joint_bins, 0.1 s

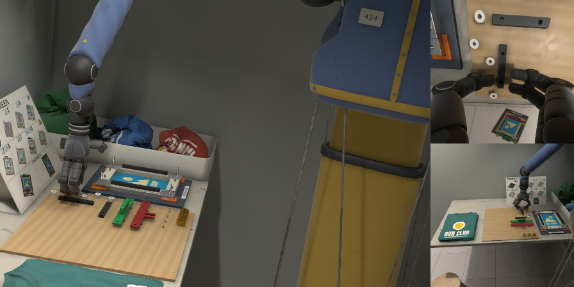R joints 35 89 -81 97 -45 -6 78, 400 -770 45, 0 1 -100, 95 30 0, 25, tips 0 -24 159, 15 23 160, -15 23 160. Torso joints 944. Camera 2032 233 803, -90 -33 -28, -38 91 15

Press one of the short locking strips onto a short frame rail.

128 128 128 128 128 128 128 42 128 128 128 128 128 128 128 128 128 128
